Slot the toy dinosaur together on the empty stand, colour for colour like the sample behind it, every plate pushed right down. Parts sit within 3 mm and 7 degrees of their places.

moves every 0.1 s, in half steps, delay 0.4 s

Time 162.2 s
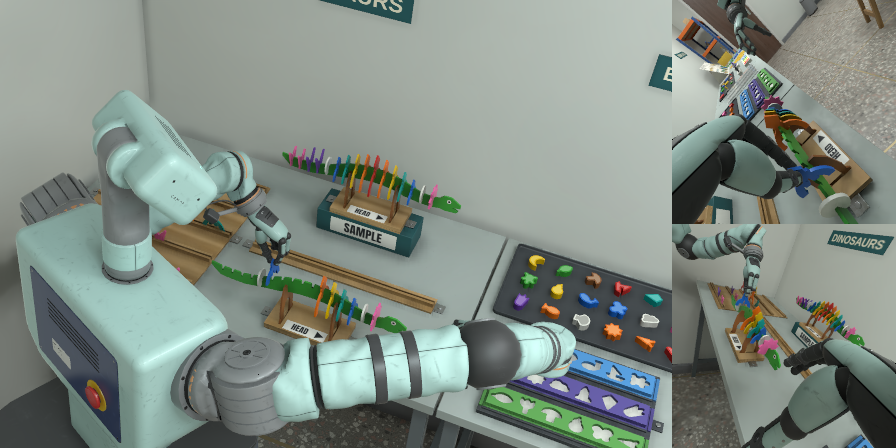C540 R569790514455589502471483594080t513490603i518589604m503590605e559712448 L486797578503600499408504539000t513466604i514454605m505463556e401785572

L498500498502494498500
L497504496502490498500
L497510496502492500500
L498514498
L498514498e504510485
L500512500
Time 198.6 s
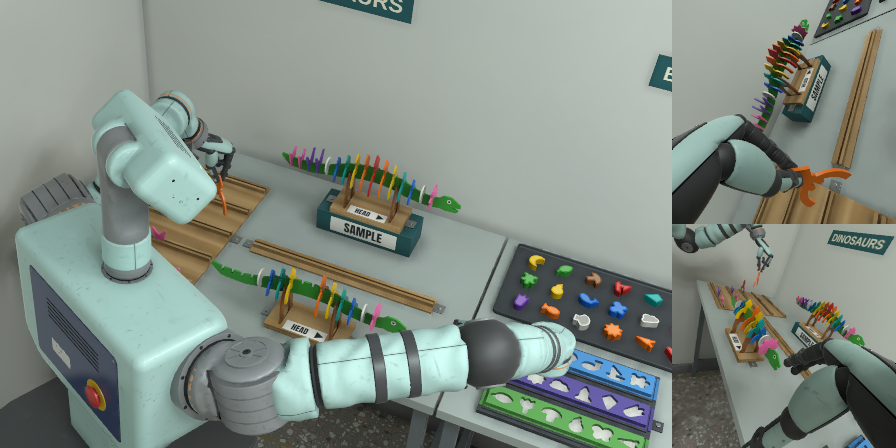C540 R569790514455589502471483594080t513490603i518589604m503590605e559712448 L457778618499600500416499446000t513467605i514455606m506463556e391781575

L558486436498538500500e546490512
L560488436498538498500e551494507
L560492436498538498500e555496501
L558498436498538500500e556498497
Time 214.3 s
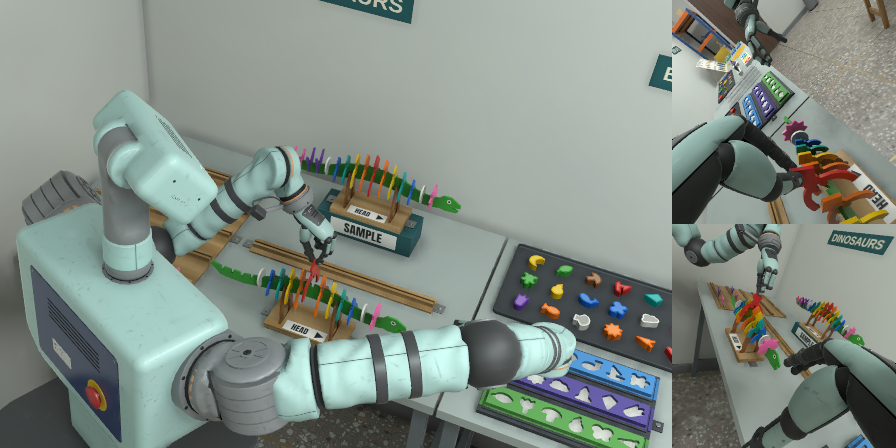C540 R569790513455589502471483594080t513490603i518589604m503590605e559712448 L507788570499600499407499538000t513468604i514455605m506463557e429784567

hold
hold
hold
L496496501
L494496501
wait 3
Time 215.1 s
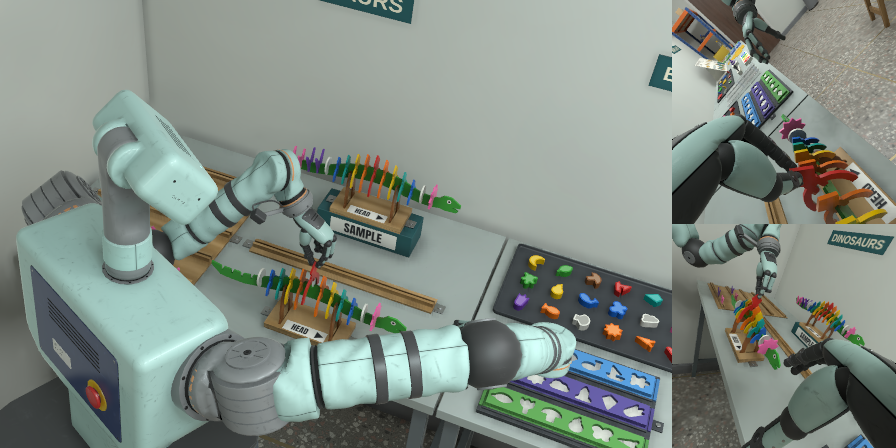C540 R569790513455589502471483594080t513490603i518589604m503590605e559712448 L507789570499600499407499538000t513468604i514455605m506463557e428785566

L498500500497496492500
L496502501494492487500
L496508499497494490500
L498512498
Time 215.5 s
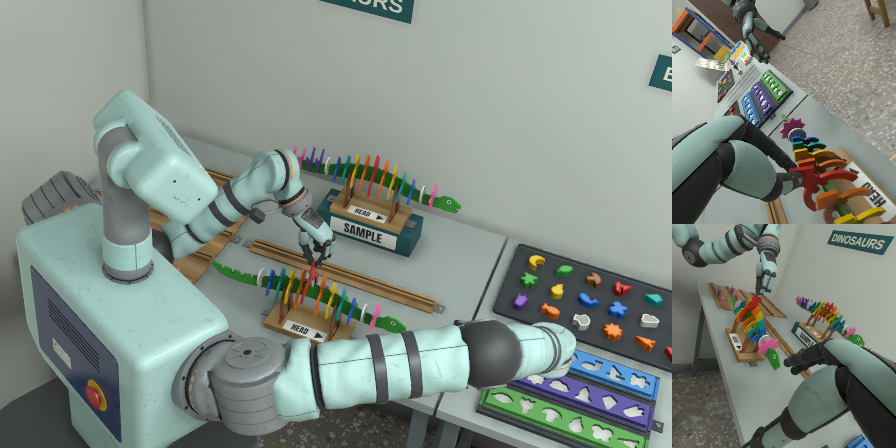C540 R569790513455589502471483594080t513490603i518589604m503590605e559712448 L506789570499600499407499538000t513468604i514455605m506463557e428785566

L498512500
L498512500
L498508498
L498504498
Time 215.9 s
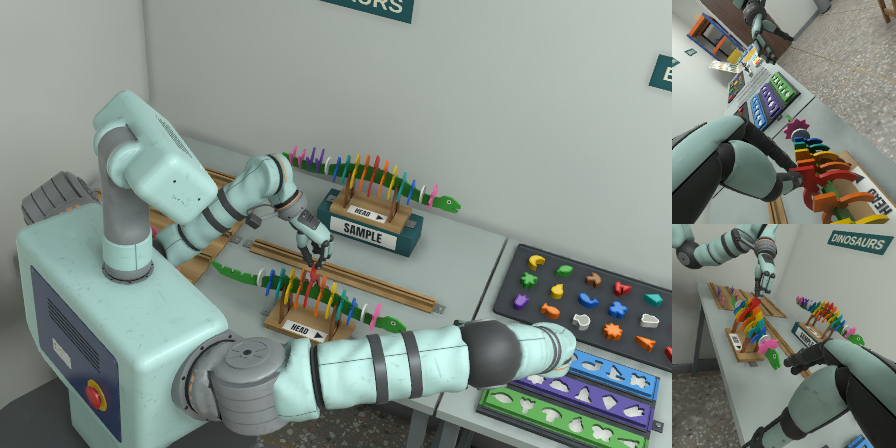C540 R569790513455589502471483594080t513490603i518589604m503590605e559712448 L506790570505600497406506534000t513468604i514455605m506463557e426788563

hold
hold
hold
hold
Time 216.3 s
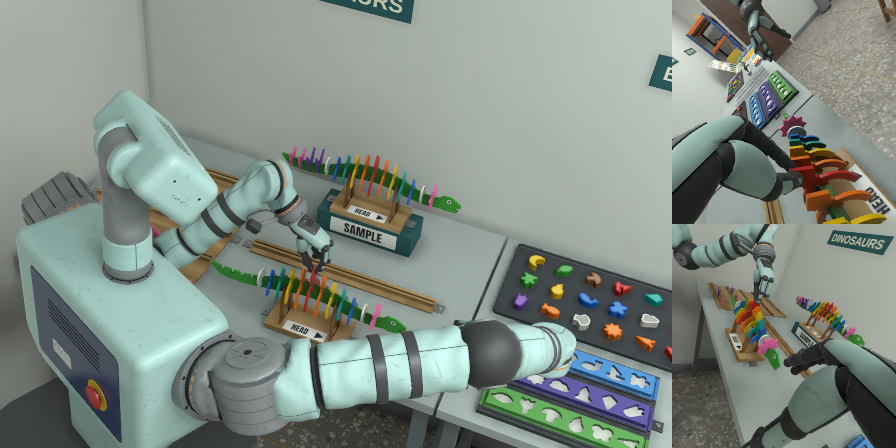C540 R569790514455589502471483594080t513490603i518589604m503590605e559712448 L506793570505600497406506534000t513468604i514455605m506463557e425789561

hold
L496502501500498498500
L494506501
L496504501498498498500
L498502500
hold
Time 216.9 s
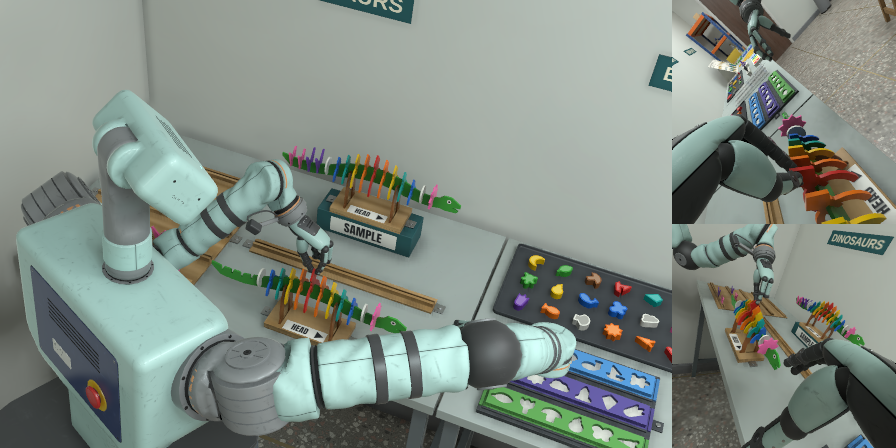C540 R569790513455589502471483594080t513490603i518589604m503590605e559712448 L506793570505600497406506534000t513468604i514455605m506463557e425789561

hold
hold
Lt501497499i500502499
Lt500499500i500501500
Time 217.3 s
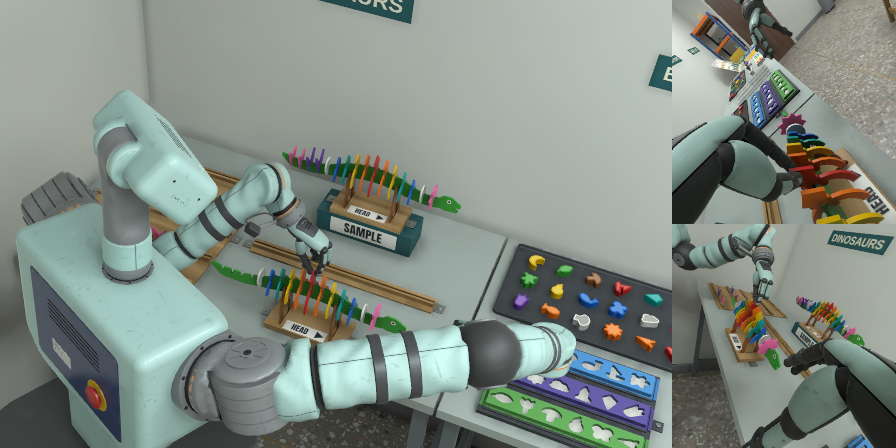C540 R569790513455589502471483594080t513490603i518589604m503590605e559712448 L506795570506600496406507532000t513468604i514455605m506463557e424790560

Lt500501500i500499500
Lt500502500i500499500
Lt500503500i500498500
hold
Li500498500
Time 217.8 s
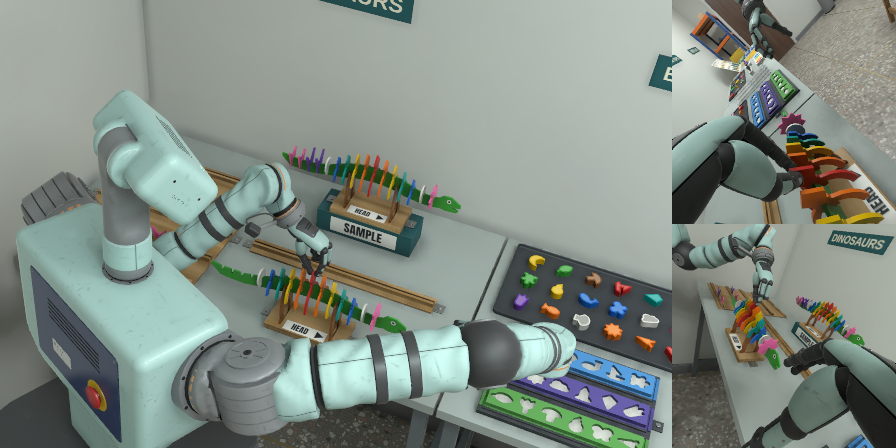C540 R569790513455589502471483594080t513490603i518589604m503590605e559712448 L506795570506600496406507532000t513468604i514454605m506463557e424790560

Li500497500m500500502
L498488498m500499503
L498474498t500501500i499498500e511492507
L496466501m500500502e511490511
